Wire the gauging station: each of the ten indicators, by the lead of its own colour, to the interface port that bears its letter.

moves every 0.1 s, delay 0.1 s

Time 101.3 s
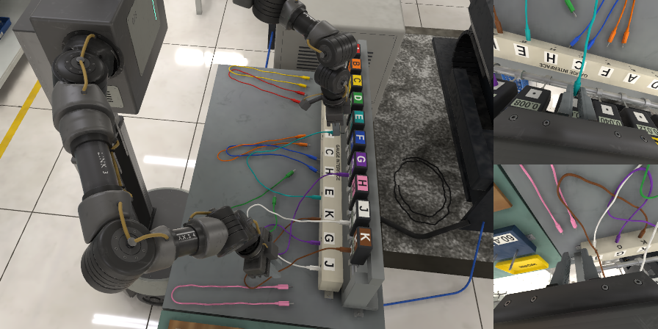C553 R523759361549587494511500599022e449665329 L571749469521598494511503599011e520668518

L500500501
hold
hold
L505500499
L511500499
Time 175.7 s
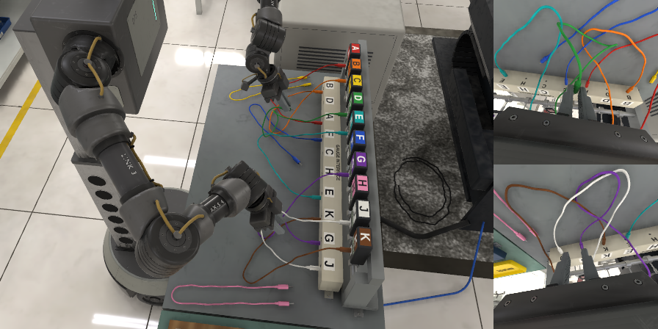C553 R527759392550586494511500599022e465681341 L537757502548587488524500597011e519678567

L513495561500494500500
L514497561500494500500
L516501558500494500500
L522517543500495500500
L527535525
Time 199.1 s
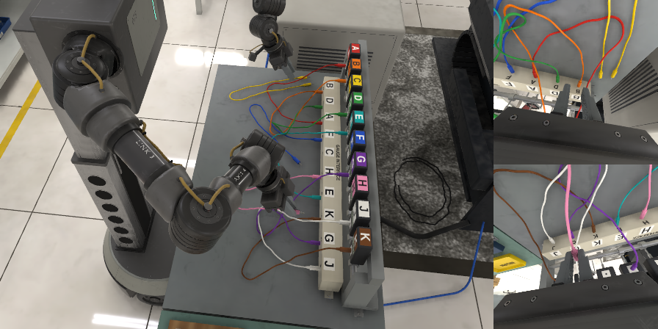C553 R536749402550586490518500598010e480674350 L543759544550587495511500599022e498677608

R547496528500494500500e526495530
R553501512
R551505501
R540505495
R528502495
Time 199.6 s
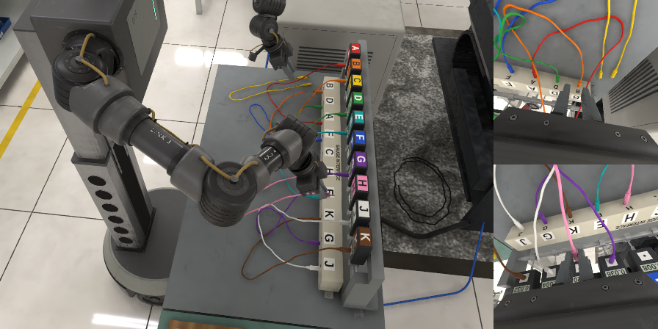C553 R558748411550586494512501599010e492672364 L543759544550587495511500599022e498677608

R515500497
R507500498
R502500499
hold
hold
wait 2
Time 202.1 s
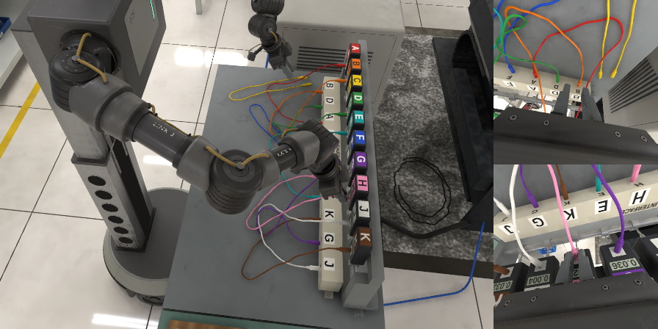C553 R569749409548587494511501599010e497672370 L542759544550586494511500599022e498677608

hold
hold
hold
hold
hold
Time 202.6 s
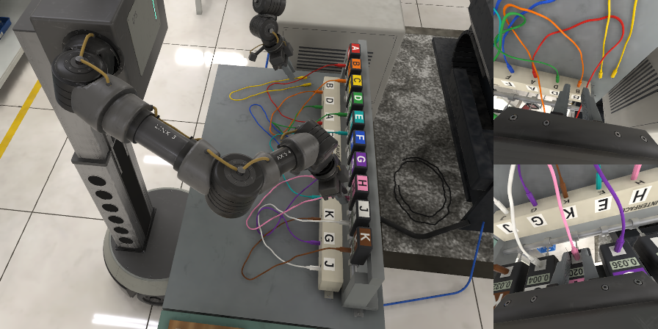C553 R570748409550586494511500599021e496672368 L543759544550587495511500599022e498677608

hold
R500500500
hold
hold
R499499501
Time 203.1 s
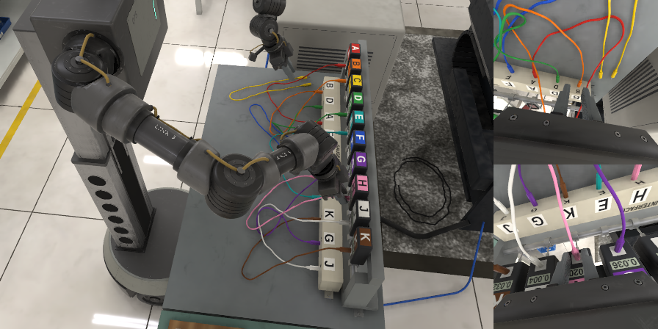C553 R570749409550586494511500599021e496672368 L543759544550587495511500599022e498677608

hold
hold
hold
R495492500 L499501490500504500500
R487486501 L498501478500509500500
R472486503 L496502463500515500500e513503482
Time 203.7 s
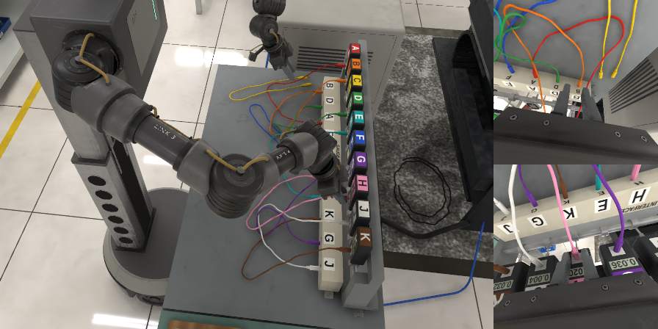C553 R569748409550586494511500599021e495672368 L543759543550587494512500599022e498677607

R458494503 L495502454500518500500
R449502497 L494502448500521500500
R447508488e479503475 L494502446500521500500
R451515475 L493502446500522500500
R457519465 L493502446500522500500
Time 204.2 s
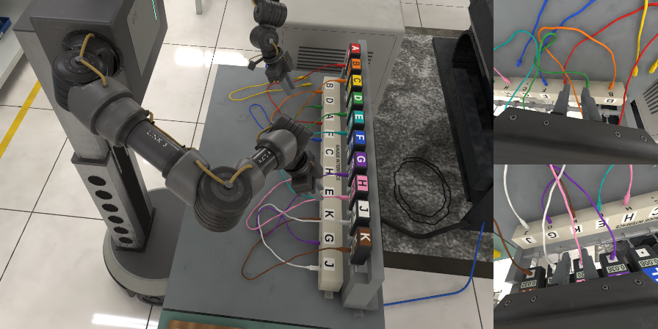C553 R550745409551586494511500599021e489671359 L541761522546587480541500591022e505680597

R462522457 L493502446500522500500e515506469
R465521456 L493502446500521500500e516504467
R467520456 L494502447500521499500e515503466
R470518460 L494503450500520500500e513504466
R477514469 L495502461500516500500e510502473
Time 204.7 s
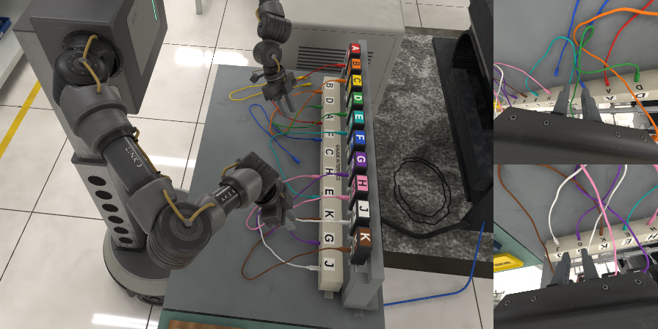C553 R532755390550586494511500599021e469675341 L538762496536587465570499571022e512683582

R483510480 L496501473499511500500
R491505490 L498500486499507500500
L499500493
L500500498500501500500
L500500499
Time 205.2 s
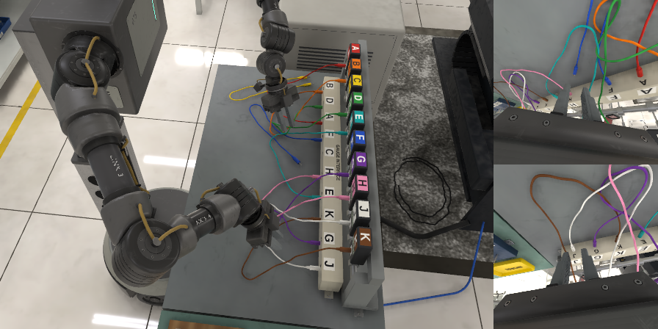C553 R525759381550586494511500599021e457675334 L537762484529586459582500557022e515684573

hold
hold
hold
hold
R501500501
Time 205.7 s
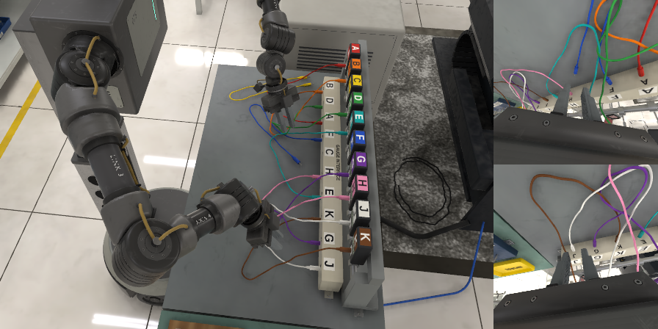C553 R525759381550586494511500599021e457675335 L537763483529587459582499557022e515684573

hold
hold
hold
L501507497
L504514494
L507525490500499500500
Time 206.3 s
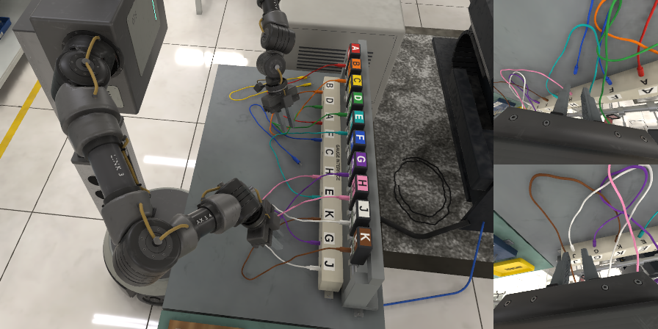C553 R525759381550586494511500599021e458675335 L537763483529586459582499558022e515685573

L509532487500498500500
L510538484500497500500e496521476
L510539484500497500500
L510535485500498500500
L509531487
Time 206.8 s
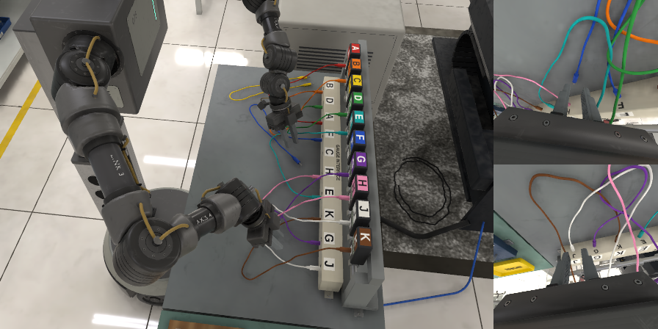C553 R525759381550586494511500599021e458675335 L541778477530587460580500560022e514693563

L508524489
L506517492
L503510496
hold
L501500500
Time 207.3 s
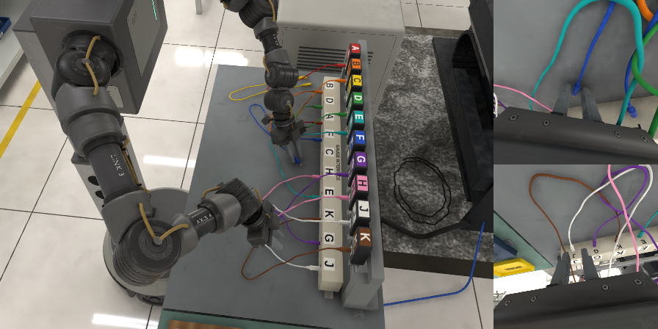C553 R525759381550586494511500599021e458675335 L544789472530587460580500561022e511700555

L500499500500500500478
hold
L500500500
hold
hold
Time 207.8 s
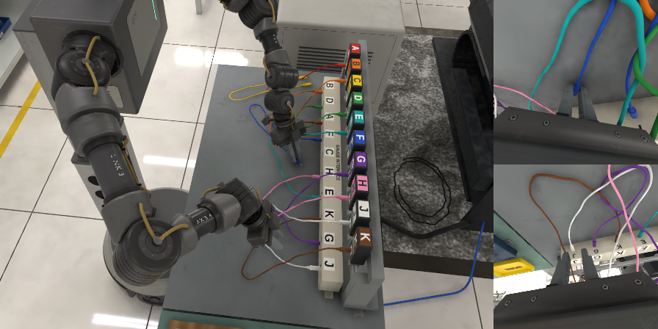C553 R525759381550586494511500599021e458675335 L545789472530587460579500561011e511700555

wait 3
L497492504
L494483508
L490469514e506483524
L485460518e508477528
L484454521e507474532
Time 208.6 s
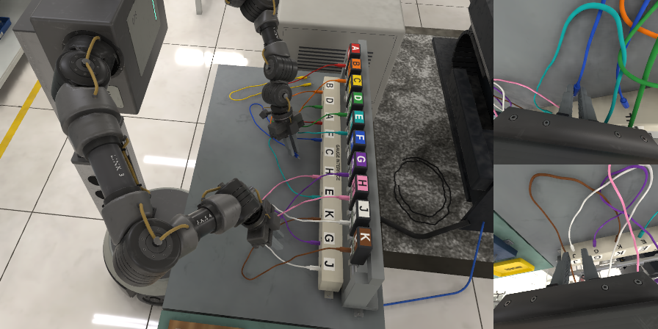C553 R525759381550586494511500599021e458675335 L543784475530587461579500561011e512697560

L483453521500499500500e506474528
L486452515500497501500e507473519
L489454506500493501500e510474505
L497463490500488501500e513480480
L504474474501483500500
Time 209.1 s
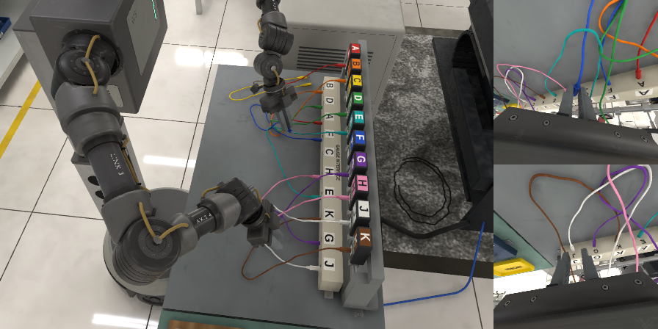C553 R525759381550586494511500599021e458675335 L535759483533586462576500565011e516685571

L510482463501479500500
L512485460501478500500
L512486461500479500500
L512486463500479500500
L514487464500479500500
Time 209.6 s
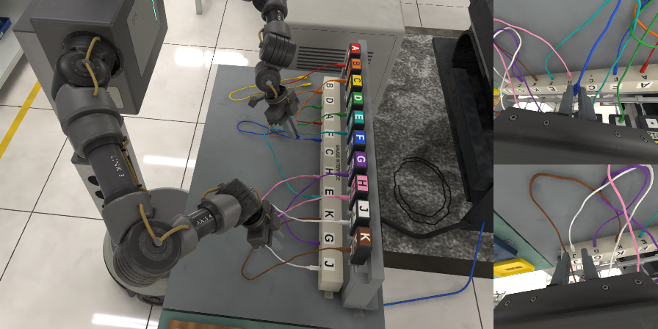C553 R525759381550586494511500599021e458675335 L540752467542587474553500585011e521680546

L518489465500479500500e495487440
L528493470500481500500
L539497475500482500500
L547502484500486500500
L548504491500490500500
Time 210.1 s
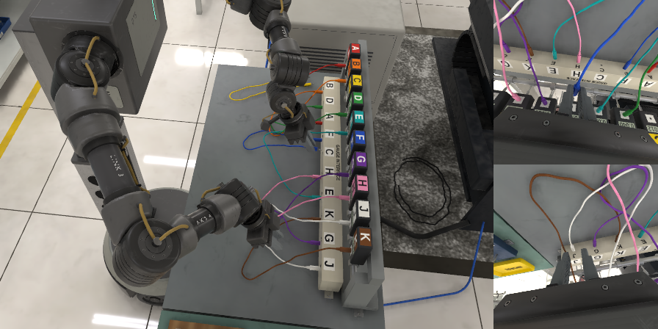C553 R525759381550586494511500599021e458675335 L551748452548587489523500597011e519675520

L540504497499495499500
L527502499499498499500
L515500500
L507499499
L503500499500500500500
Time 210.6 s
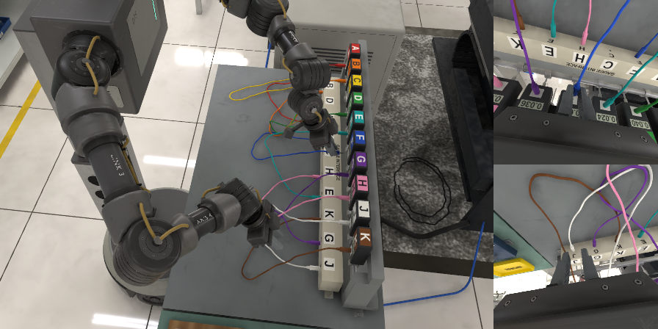C553 R525759381550586494511500599021e458675335 L568749449549587494513500599011e516673511

hold
hold
L500500501
hold
hold
hold
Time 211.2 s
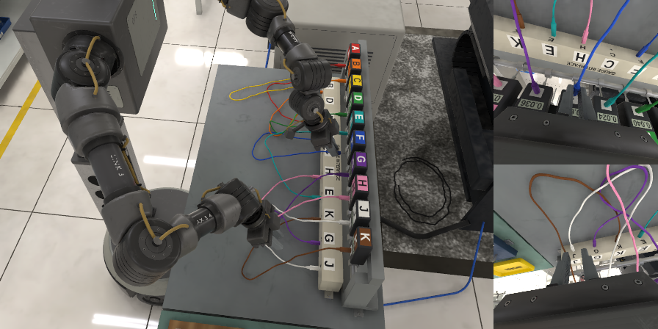C553 R525759381550586494511500599021e458675335 L568749449549587494513500599011e516673511

L505499500
L511499500500499500500
L516498499
L516499498
L517499499
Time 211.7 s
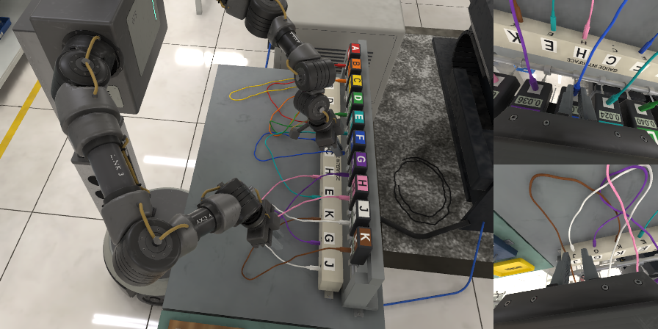C553 R525759381550586494511500599021e458675335 L572749449548587494512500599011e515673509

L517499499
L517499499
hold
hold
hold
